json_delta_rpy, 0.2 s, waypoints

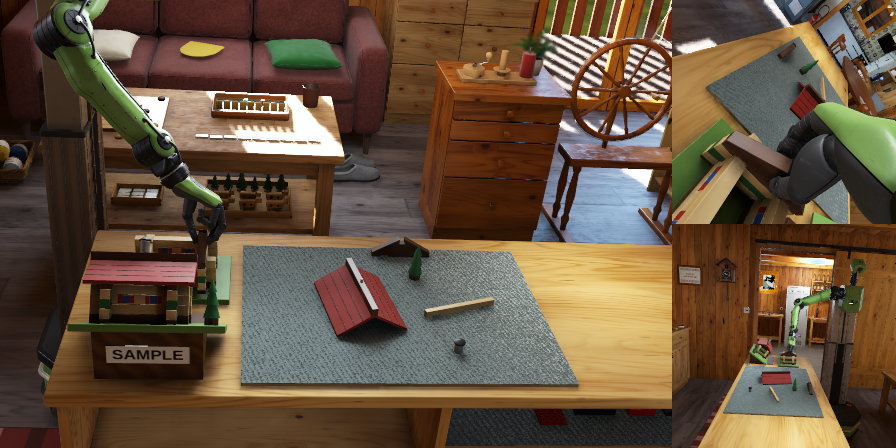R 261 -557 113, 0 -28 -96, 100 7 -2, 13, tips 15 31 124, 23 61 125, 6 59 126, -10 43 55. Base. Camera 339 -2125 1036, 11 87 -49, 99 -9 8

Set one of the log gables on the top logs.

{"arm": {"position": {"x": 0.2, "y": -0.3, "z": -4.1}, "rotation": {"roll": -0.3, "pitch": -0.8, "yaw": 0.1}, "grip": 0.00, "thumb": {"thumb_x": -1.8, "thumb_y": 13.0, "thumb_z": -4.0}, "index": {"index_x": -0.6, "index_y": -4.4, "index_z": -1.3}, "middle": {"middle_x": -0.1, "middle_y": -9.0, "middle_z": -5.0}, "ring": {"ring_x": 0.0, "ring_y": -0.8, "ring_z": 0.5}}}
